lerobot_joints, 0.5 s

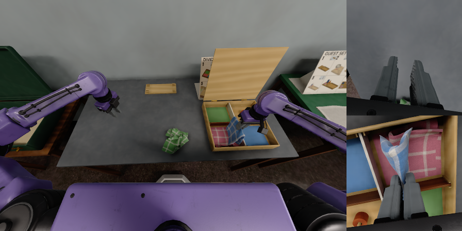R joints 124 87 46 122 -62 -93 59, 399 -354 161, -1 9 -100, -4 100 9, 8. L joints 88 70 90 113 -57 -108 -30, 460 300 202, 0 0 -100, 95 -31 0, 22. Torso joints 807. Base. Head 0 57. Camera 120 0 709, 54 0 -84, 0 -100 0
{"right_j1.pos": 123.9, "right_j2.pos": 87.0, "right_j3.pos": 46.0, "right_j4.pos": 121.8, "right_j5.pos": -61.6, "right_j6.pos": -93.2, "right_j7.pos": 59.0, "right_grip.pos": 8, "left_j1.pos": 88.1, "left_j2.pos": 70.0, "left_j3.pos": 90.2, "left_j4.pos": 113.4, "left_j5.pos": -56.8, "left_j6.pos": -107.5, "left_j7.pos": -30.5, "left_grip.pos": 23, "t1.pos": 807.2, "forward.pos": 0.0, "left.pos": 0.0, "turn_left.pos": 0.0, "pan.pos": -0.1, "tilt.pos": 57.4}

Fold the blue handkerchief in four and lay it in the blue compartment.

{"right_j1.pos": 123.9, "right_j2.pos": 87.0, "right_j3.pos": 46.0, "right_j4.pos": 121.8, "right_j5.pos": -61.6, "right_j6.pos": -93.2, "right_j7.pos": 59.0, "right_grip.pos": 5, "left_j1.pos": 88.1, "left_j2.pos": 70.0, "left_j3.pos": 90.2, "left_j4.pos": 113.4, "left_j5.pos": -56.8, "left_j6.pos": -107.5, "left_j7.pos": -30.5, "left_grip.pos": 23, "t1.pos": 807.2, "forward.pos": 0.0, "left.pos": 0.0, "turn_left.pos": 0.0, "pan.pos": -0.1, "tilt.pos": 57.3}
